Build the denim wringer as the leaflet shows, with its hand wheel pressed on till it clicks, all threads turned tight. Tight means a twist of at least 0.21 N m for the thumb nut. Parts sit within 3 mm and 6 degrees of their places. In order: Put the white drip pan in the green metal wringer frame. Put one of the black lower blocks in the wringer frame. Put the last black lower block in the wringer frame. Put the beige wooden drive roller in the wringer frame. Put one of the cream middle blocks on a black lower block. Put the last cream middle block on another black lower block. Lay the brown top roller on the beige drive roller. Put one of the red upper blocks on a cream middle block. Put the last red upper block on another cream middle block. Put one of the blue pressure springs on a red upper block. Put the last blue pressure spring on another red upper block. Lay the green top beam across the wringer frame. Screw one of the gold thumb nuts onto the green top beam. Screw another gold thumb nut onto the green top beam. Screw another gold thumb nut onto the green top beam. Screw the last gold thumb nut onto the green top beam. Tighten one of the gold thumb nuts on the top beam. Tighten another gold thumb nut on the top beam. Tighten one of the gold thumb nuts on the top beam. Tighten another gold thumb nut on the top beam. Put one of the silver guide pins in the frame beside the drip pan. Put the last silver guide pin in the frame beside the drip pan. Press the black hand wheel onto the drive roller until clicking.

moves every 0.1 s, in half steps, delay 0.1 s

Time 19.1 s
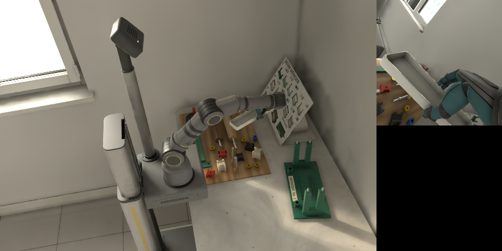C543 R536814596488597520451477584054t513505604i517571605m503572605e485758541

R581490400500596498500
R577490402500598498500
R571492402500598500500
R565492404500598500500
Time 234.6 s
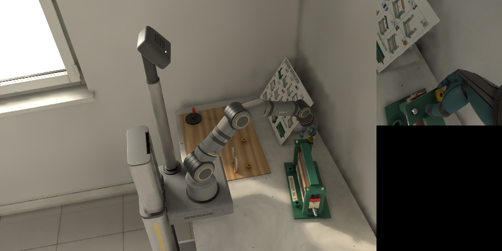C543 R594837573478597491590524537027t513512604i513567605m505536562e512762537

R523500465
R532500497i500494500
R521500537
R499500558i500499500
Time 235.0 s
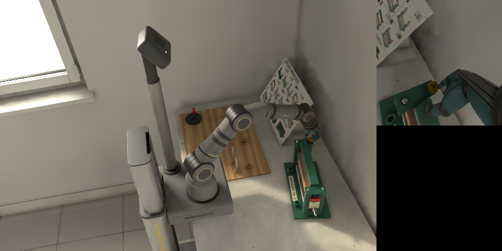C543 R597837567478597491590524537027t513512604i512567605m505536562e514763535

R471498545
R460498517i500501500
R474498485
R497498466
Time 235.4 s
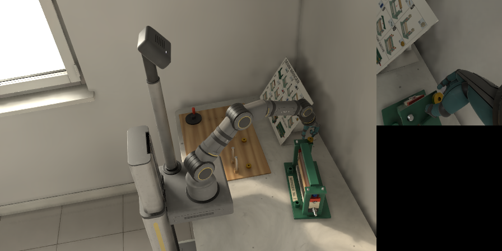C543 R595837574478597491590524537026t513512604i513566605m505536562e513764538

R509500452
R513500448
R523500467i499497500
R532500497i499494500
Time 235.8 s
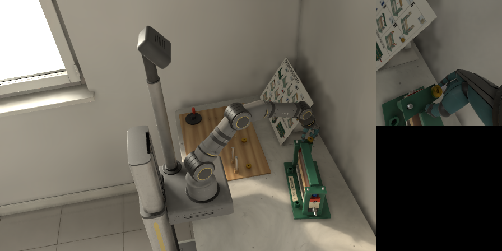C543 R595837569478597491590524537029t513512604i513571605m505536562e512762535

R521500537i500495500
R499500556i500499500
R473498545
R460498517
